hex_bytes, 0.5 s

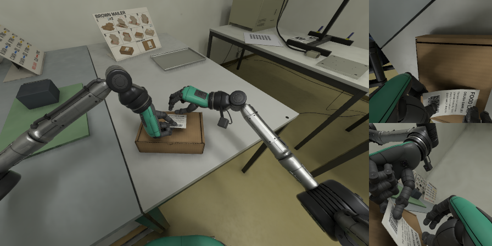R -32 351 383, -64 75 18, -71 -67 22, 11, tips 15 34 124, 23 59 126, 6 60 126, -10 40 66, -21 39 59. L -32 351 303, 76 52 38, 25 -79 56, 0, tips 17 -44 122, 17 -53 124, 6 -45 63, -10 -43 56, -22 -41 51. Base. Head -3 34. Camera 1183, 1 75 67, 100 -1 0

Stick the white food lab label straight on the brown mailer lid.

8047648B8800800800E38800800800800800800800800800800800800800800800800800800800800800FEE7ED80080C800800800800800800800800800800800800800800800800800
